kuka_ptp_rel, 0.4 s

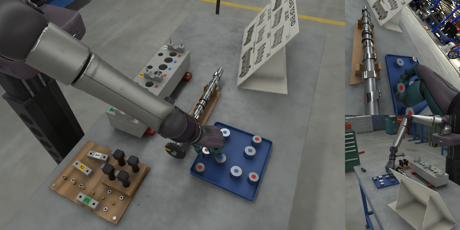R joints 29 79 35 77 1 14 -73, 641 32 895, 0 0 -100, 68 73 0, 24, tips 15 26 124, 24 64 126, 6 66 125, -10 40 66, -22 39 60. Torso joints 876. Base. Camera 764 -381 1568, -32 56 -76, 89 45 -5

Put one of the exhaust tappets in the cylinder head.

GRIP(7.9)
SET_thumb({thumb_x 0.4, thumb_y 11.2, thumb_z -2.3})
SET_index({index_x -0.7, index_y -1.2, index_z -0.8})
SET_middle({middle_x 0.0, middle_y -4.4, middle_z -0.9})
SET_ring({ring_x 0.1, ring_y 0.4, ring_z -1.7})
SET_little({little_x 0.1, little_y -0.1, little_z -2.2})
